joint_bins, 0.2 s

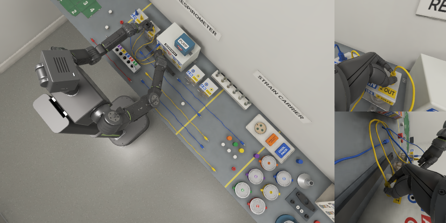R joints 44 6 -64 51 64 -28 -81, 606 48 53, 60 1 -80, -5 100 -2, 2, tips 13 30 104, 13 52 106, 5 37 56, -8 35 49, -18 34 45. L joints 22 13 -9 74 16 -36 63, 669 210 139, 49 -59 -64, -76 -65 2, 4, tips 13 -27 104, 14 -50 105, 6 -37 56, -9 -35 50, -19 -34 45. Torso joints 858. Base. Camera 228 -447 1428, 9 10 -99, 75 -66 0

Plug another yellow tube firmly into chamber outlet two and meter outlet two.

129 127 128 125 130 128 125 0 129 134 125 130 121 125 128 128 127 128 128 128 128 128 128 129 128 128 127 127 127 128 0 128 125 127 128 132 127 128 128 128 128 128 128 128 128 128 128 128 128 128
